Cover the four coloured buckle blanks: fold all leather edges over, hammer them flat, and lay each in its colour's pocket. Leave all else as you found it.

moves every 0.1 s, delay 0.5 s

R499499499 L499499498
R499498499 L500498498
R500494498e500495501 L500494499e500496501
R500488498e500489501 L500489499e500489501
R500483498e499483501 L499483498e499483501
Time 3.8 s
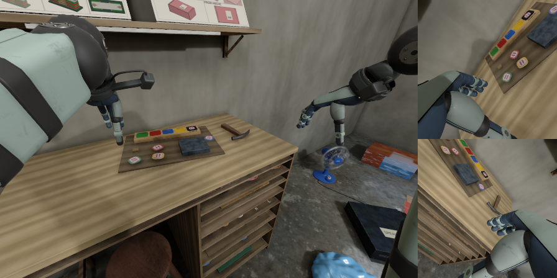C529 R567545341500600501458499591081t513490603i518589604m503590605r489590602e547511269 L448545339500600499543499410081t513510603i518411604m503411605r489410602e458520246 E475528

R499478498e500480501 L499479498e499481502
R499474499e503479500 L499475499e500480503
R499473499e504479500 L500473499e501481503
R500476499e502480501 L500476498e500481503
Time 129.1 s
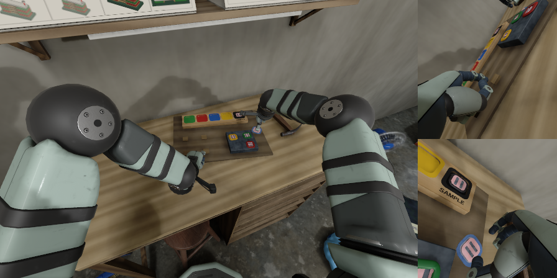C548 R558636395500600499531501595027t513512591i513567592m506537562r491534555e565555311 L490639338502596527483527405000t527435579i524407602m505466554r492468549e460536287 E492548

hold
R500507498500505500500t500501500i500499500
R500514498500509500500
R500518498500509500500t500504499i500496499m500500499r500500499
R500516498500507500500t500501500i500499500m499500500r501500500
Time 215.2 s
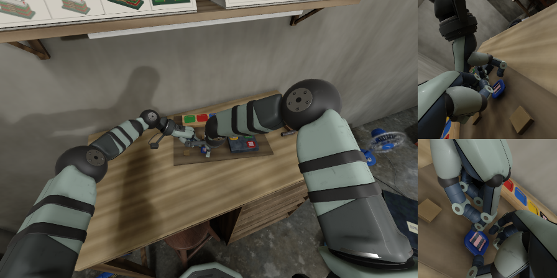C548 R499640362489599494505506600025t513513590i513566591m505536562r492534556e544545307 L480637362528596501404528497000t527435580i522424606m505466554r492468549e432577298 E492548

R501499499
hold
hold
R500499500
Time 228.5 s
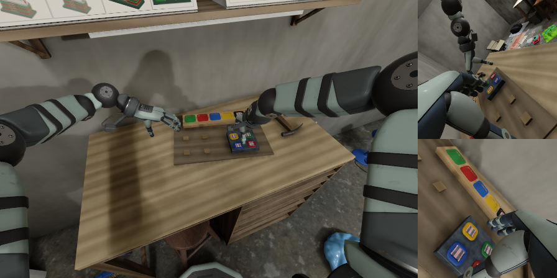C548 R532621366501600498487502599081t513489603i518588605m503589606r489590602e570530297 L463608352528596501404528497081t512510603i518410604m503410605r489410602e417550288 E492548

B488440575
B488440577
B489441575
B489443572
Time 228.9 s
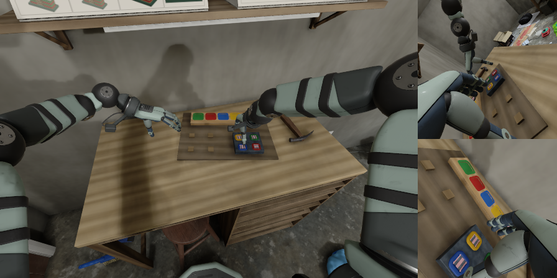C548 R532621366500600498487502599081t513489603i518588605m503589606r489590602e568530296 L463607353528596501404528497081t512510603i518410604m503410605r489410602e415550291 E492548

B490448565
B490455556
B492464545
B494475532
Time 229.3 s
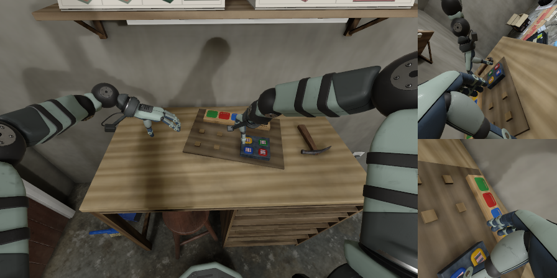C548 R531621367500600498487502599081t513489603i518588605m503589606r489590602e567530296 L462607353528596501404528497081t512510603i518410604m503410605r489410602e415550291 E492548

B496485519
hold
hold
hold
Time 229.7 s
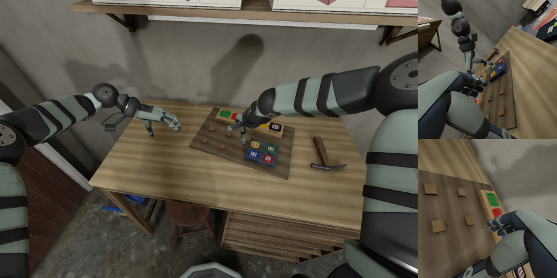C548 R531621366500600498487502599081t513489603i518588605m503589606r489590602e567530297 L462607353528596501404528497081t512510603i518410604m503410605r489410602e415550288 E492548

hold
hold
hold
hold
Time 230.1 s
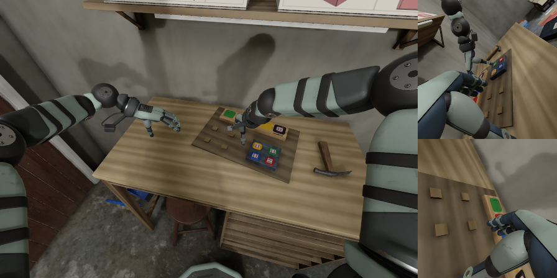C548 R531621366500600498487502599081t513489603i518588605m503589606r489590602e568530297 L462608353528596501404528497081t512510603i518410604m503410605r489410602e416550288 E492548

hold
R514494496497497501500t500505501i500499500r500499500
R530488492494493501500t500509502i500496501m500496500r500495500
R543485489492490503500t500511501i500493501m500493500r500492500
